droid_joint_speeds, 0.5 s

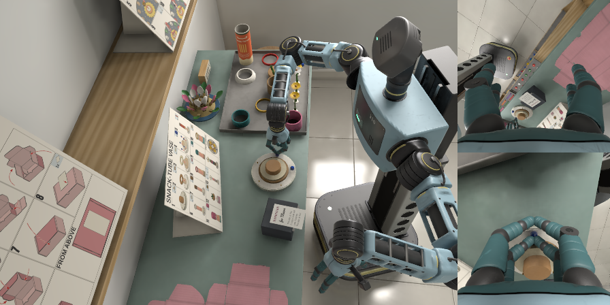R joints 62 55 -79 124 -110 88 99, 377 -174 47, 0 1 -100, -85 53 0, 0, tips 19 -5 130, 19 6 131, -19 6 131, -19 -6 131. L joints 116 88 -88 108 -80 116 39, 369 429 297, 0 0 -100, 96 28 0, 112, tips 19 66 131, 19 -66 131, -19 -66 131, -19 66 131. Torso joints 657. Base. Camera 579 726 1362, 0 -58 -81, -97 19 -14

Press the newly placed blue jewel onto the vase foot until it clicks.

[-0.02, -0.01, -0.02, -0.04, -0.03, -0.03, -0.02, 1.00, 0.000, -0.008, 0.004, 0.000, 0.010, 0.006, 0.000, 0.010, 0.007, 0.000, -0.010, 0.007, 0.00, -0.02, 0.00, -0.02, 0.00, 0.00, 0.00, 0.00, 0.000, 0.000, 0.000, 0.000, 0.000, 0.000, 0.000, 0.000, 0.000, 0.000, 0.000, 0.000, -0.001, 0.000, 0.000, 0.000]
